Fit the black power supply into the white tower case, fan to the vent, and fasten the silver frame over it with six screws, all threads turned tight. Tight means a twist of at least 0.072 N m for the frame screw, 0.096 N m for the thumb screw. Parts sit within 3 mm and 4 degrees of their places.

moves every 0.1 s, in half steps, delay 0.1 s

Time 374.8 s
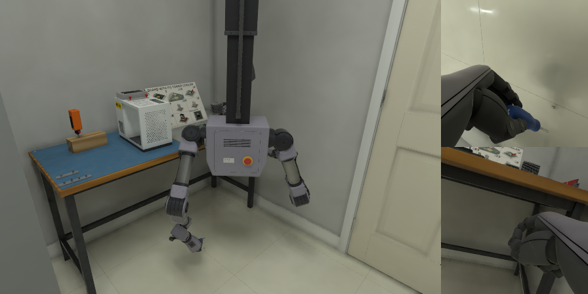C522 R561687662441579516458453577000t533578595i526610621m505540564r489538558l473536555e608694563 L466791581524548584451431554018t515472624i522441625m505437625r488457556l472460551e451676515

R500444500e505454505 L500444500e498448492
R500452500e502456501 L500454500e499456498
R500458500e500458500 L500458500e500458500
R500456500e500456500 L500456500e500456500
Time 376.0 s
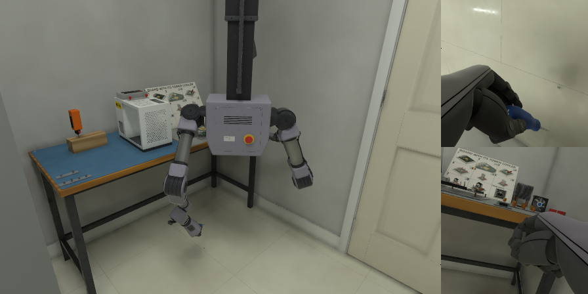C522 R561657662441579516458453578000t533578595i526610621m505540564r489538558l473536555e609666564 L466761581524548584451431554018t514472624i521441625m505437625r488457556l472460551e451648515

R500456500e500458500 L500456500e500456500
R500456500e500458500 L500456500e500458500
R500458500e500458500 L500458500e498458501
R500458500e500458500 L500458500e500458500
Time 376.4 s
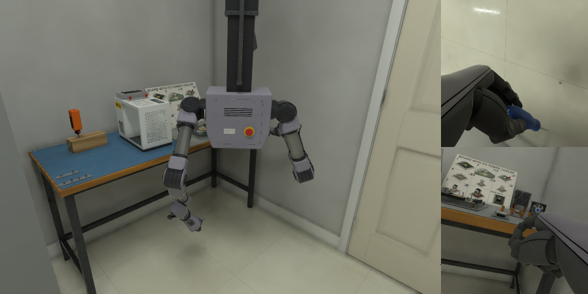C522 R561648662441579516458453578000t533578595i526610621m505540564r489538558l473536555e609657564 L466753581524548584451431554018t514472624i521441625m505437625r488457556l472460551e451639515

R500458500e498456501 L500458500e499458502
R500460500e498456499 L500458500e501458502
R500456500e500456500 L500454500e500454500
R500454500e500456500 L500452500e499454498
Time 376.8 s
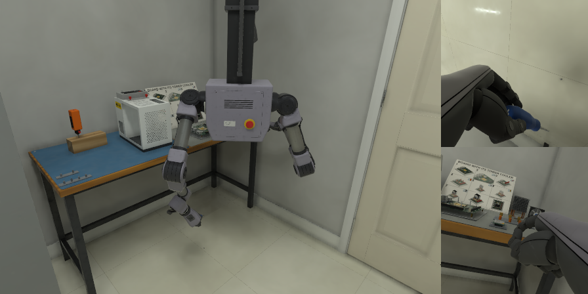C522 R561641662441579516458453578000t533578595i526610621m505540564r489538558l473536555e608648564 L466745581524548584451431554018t514472624i521441625m505437625r488457556l472460551e451630515

R500458500e500458500 L500458500e500458500
R500458500e500458500 L500458500e498458501
R500458500e500458500 L500458500t505466486i499517493e499458502
R500458500e500456500 L500458500e500458500
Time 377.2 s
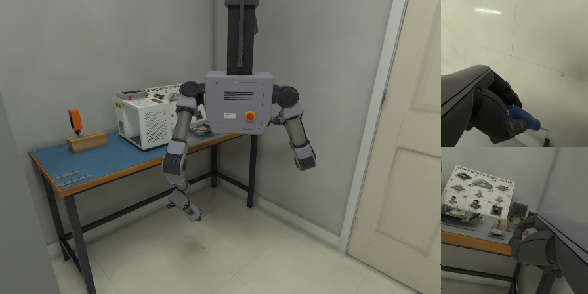C522 R561630662441579516458453578000t533578595i526610621m505540564r489538558l473536555e609639564 L466734581524548584451431554018t514472624i521441625m505437625r488457556l472460551e451621515

R500458500e500458500 L500458500e500458500
R500456500e500458500 L500456500e500458500
R500460500e498458499 L500460500e499460502
R500470500e495460495 L500470500e500466508
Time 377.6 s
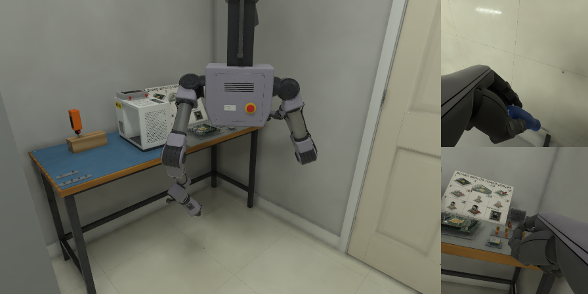C522 R561622662441579516458453578000t533578595i526610621m505540564r489538558l473536555e608631564 L466726581524548584451431554018t515472624i522441625m505437625r488457556l472460551e451613515

R500478500e495468495 L500478500e500474508
R500488500e498482499 L500486500e499486504
hold
hold
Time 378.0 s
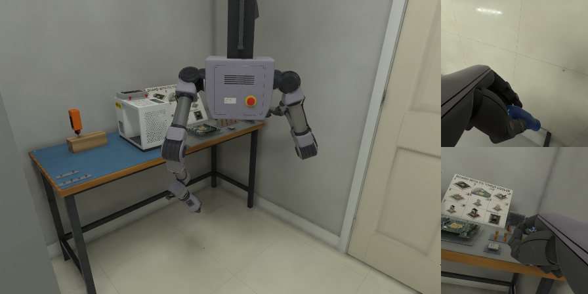C522 R561619662441579516458453578000t533578595i526610621m505540564r489538558l473536555e608626563 L466723581524548584451431554018t515472624i522441625m505437625r488457556l472460551e451609516

R500498500
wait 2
R500498500
R500494500 L500494500
R500486500e500486500 L500486500e500486500
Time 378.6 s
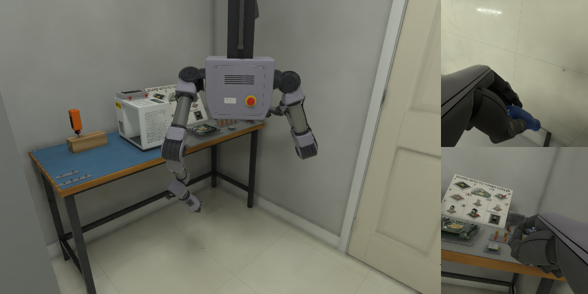C522 R561619662441579516458453578000t533578595i526610621m505540564r489538558l473536555e608626563 L466723581524548584451431554018t515472624i522441625m505437625r488457556l472460551e451609515

R500478500e498476501 L500476500e499476502
R500470500e498466499 L500470500e499468502
R500462500e500462500 L500462500e501462502
R500454500e501456502 L500454500e499456498
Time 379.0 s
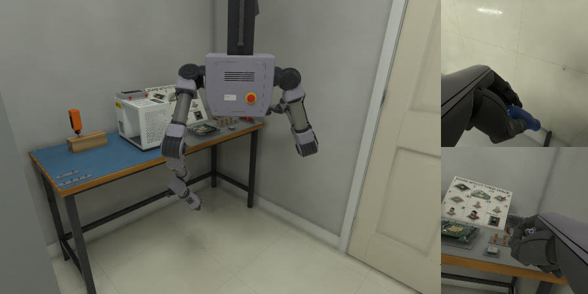C522 R561612662441579516458453578000t533578595i526610621m505540564r489538558l473536555e608620563 L466716581524548584451431554018t515472624i522441625m505437625r488457556l472460551e451603516

R500448500e503456503 L500448500e498452494
R500446500e503456505 L500446500e498450494
R500450500e503456503 L500450500e499452496
R500454500e500456500 L500454500e499454498
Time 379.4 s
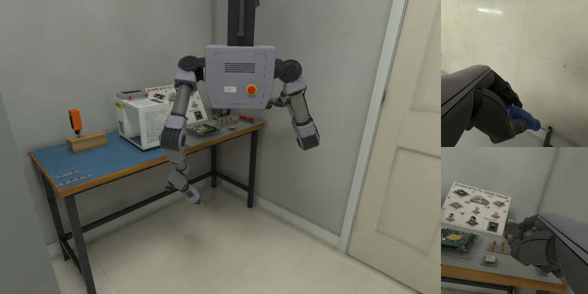C522 R561602662441579516458453578000t533578595i526610621m505540564r489538558l473536555e609611564 L466706581524548584451431554018t515472624i522441625m505437625r488457556l472460551e451593515

R500456500e500456500 L500456500e500456500
R500456500e500456500 L500456500e500456500
R500458500e498458501 L500458500e499458502
R500458500e500458500 L500458500e500458500
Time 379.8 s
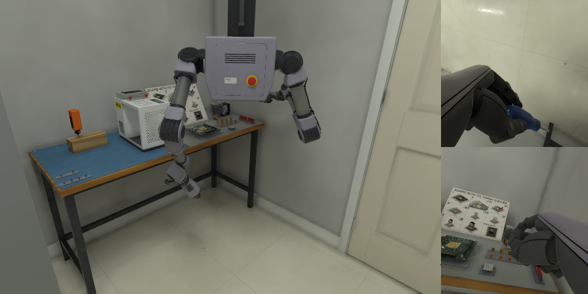C522 R561593662441579516458453578000t533578595i526610621m505540564r489538558l473536555e609602564 L466697581524548584451431554018t515472624i522441625m505437625r488457556l472460551e451584515

R500458500e500458500 L500456500e500458500
R500460500e500458500 L500460500e500460500
R500460500e498458499 L500460500e501458502
R500456500e500456500 L500456500e500456500
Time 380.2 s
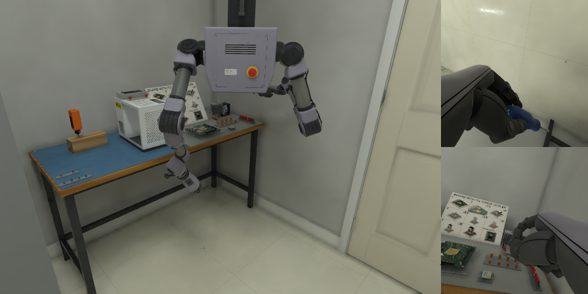C522 R561584662441579516458453578000t533578595i526610621m505540564r489538558l473536555e609593564 L466688581524548584451431554018t515472624i522441625m505437625r488457556l472460551e451575515

R500456500e500456500 L500456500e500456500
R500454500e501456502 L500452500t506466485e499454498
R500458500e498458501 L500458500e500458500
R500458500e498456501 L500458500e498458501
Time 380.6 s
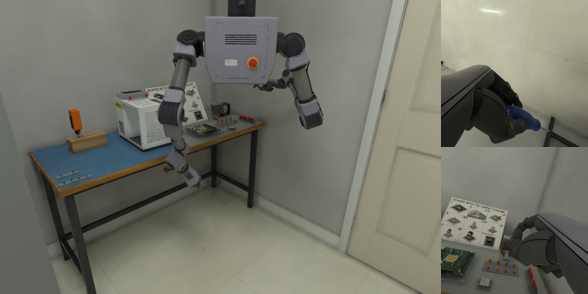C522 R561575662441579516458453578000t533578595i526610621m505540564r489538558l473536555e609584564 L466679581524548584451431554018t516472624i522441625m505437625r488457556l472460551e451566514

R500458500e500458500 L500458500e498458501
R500456500e500458500 L500456500e500456500
R500458500e500458500 L500458500e500458500
R500456500e500456500 L500456500t503466486e500456500
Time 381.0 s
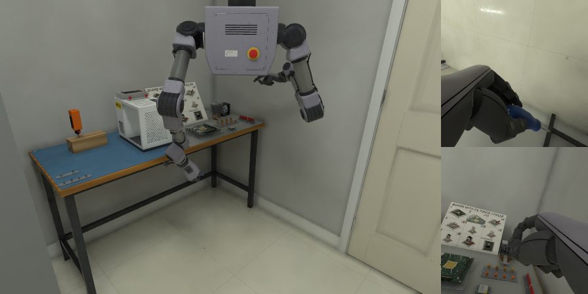C522 R561567662441579516458453578000t533578595i526610621m505540564r489538558l473536555e609575564 L466671581524548584451431554018t516472624i522440625m505437625r488457556l472460551e451557515

R500458500e500456500 L500456500e500456500
R500456500e500456500 L500454500e500456500
R500456500e498456501 L500456500e498456501
R500458500e498456501 L500458500e499458502
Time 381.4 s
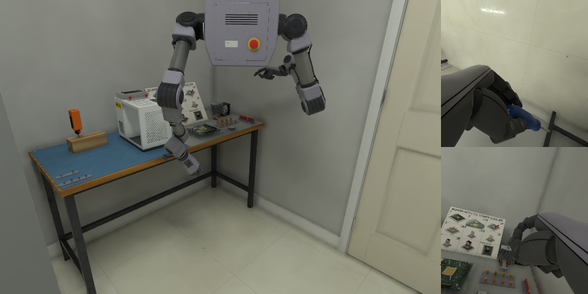C522 R561558662441579516458453578000t533578595i526610621m505540564r489538558l473536555e609566564 L466662581524548584451431554018t516472624i522440625m505437625r488457556l472460551e451548515

R500458500e500456500 L500458500e501458502
R500454500e500456500 L500454500e500454500
R500456500e500458500 L500456500e500456500
R500460500e498458499 L500460500e499458502
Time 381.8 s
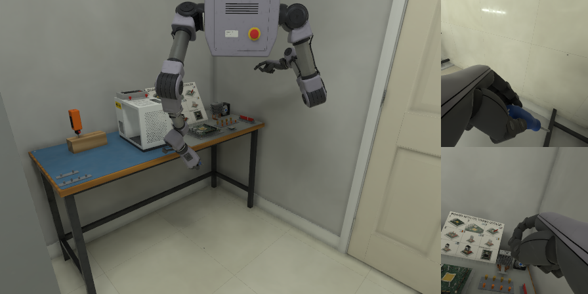C522 R561549662441579516458453578000t533578595i526610621m505540564r489538558l473536555e608557564 L466653581524548584451431554018t516472624i522440625m505437625r488457556l472460551e451539515

R500466500e495458495 L500466500e500462506
R500476500e495466495 L500476500e500472508
R500484500e497478497 L500484500e499482504
L500492500
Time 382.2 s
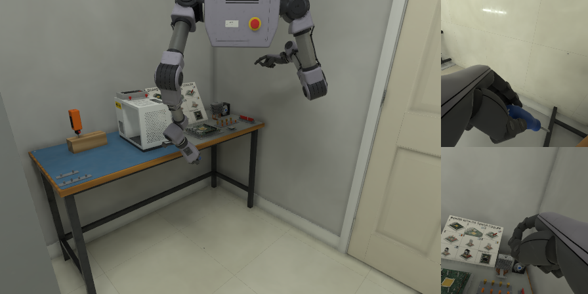C522 R561543663441579516458453577000t533578595i526610621m505540564r489538558l473536555e608550563 L466647581524548584451431554018t516472624i522440625m505437625r488457556l472460551e451533516

hold
R500498500
hold
hold
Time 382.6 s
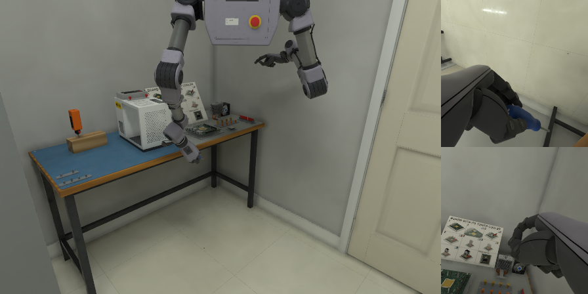C522 R561542662441579516458453578000t533578595i526610621m505540564r489538558l473536555e608550563 L466646581524548584451431554018t516472624i522440625m505437625r488457556l472460551e451533516

B499501500
B495506503
B486515509
B476526516
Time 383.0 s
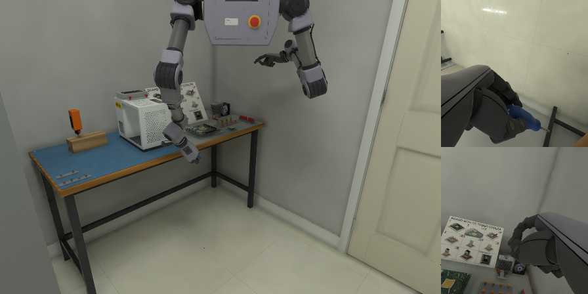C522 R556542660441579515456453577000t533578595i526610621m505540564r489538558l473536555e605550562 L462646577523548585450431553018t516472624i522440625m505437625r488457556l472460551e449533513

B467535521
B460542525
B458545526
Lt502466486i499517493 B460543525
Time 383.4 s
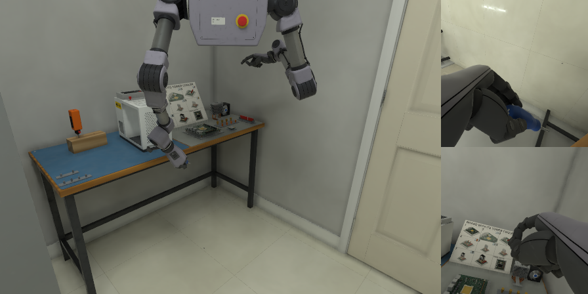C522 R531542646440579511451453574000t533578595i526610621m505540564r489538558l473536555e588550553 L442646557517548586447431549018t516472624i522440625m505437625r488457556l472460551e436533494

B465538522
B473529517
B482519512
B492508505
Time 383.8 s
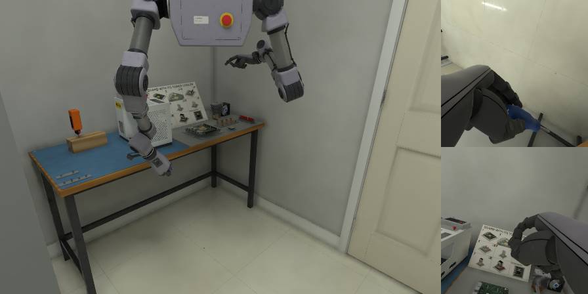C522 R515542637439579508448453571000t533578595i526610621m505540564r489538558l473536555e575550545 L431646543513548586444431547018t513472624i522441625m505437625r488457556l472460551e426533478

hold
Lt505467486m500518491
hold
hold
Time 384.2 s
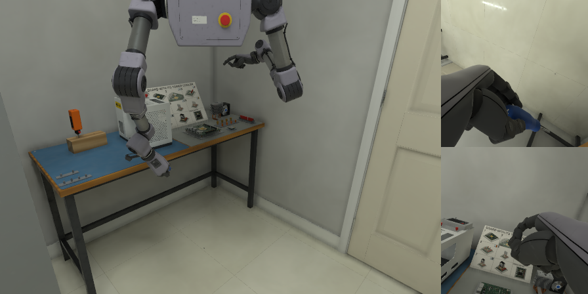C522 R516542637439579508448453571000t533578595i526610621m505540564r489538558l473536555e575550545 L432646544513548587444431547018t514472624i522441625m505437625r488457556l472460551e426533477

hold
hold
L494494500502506501500
L488486501505516503500
L480476501508526506500t506467486
